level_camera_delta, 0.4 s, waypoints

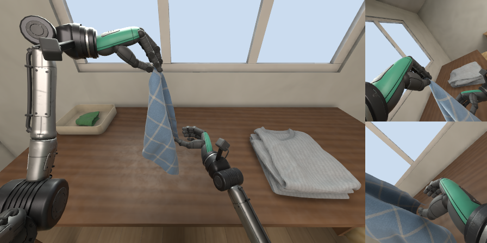R -2 368 419, -88 9 46, 46 0 89, 44, tips 15 17 124, 21 77 125, 4 76 125, -12 78 121, -28 80 110. L -65 114 390, 63 74 23, -70 67 -26, 0, tips 13 -40 124, 22 -48 125, 4 -49 126, -13 -47 121, -28 -48 109. Base. Head 0 32. Camera 1369, 0 59 81, 100 0 0

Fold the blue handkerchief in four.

R486500510500501500500t500500500m500500500r500500500l500500500 L500501500t503484494i498509496m500506497r500500500l500500500 B500500500
